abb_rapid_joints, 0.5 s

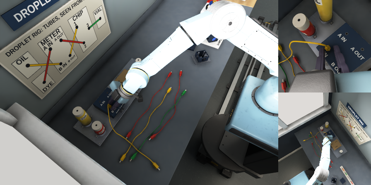R joints -15 54 30 80 0 12 -41, 648 437 914, 36 62 -70, 87 -50 0, 22. Torso joints 495. Camera 351 620 1545, 32 -41 -85, -84 -54 -6
MoveAbsJ [-15.0,54.4,29.7,79.9,-0.1,11.6,-40.8], vmax, fine, tool0;
g_MoveTo 22.3;
Set_torso [494.5];

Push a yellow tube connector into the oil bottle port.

MoveAbsJ [-14.2,48.5,29.0,81.6,1.5,27.4,-37.1], vmax, fine, tool0;
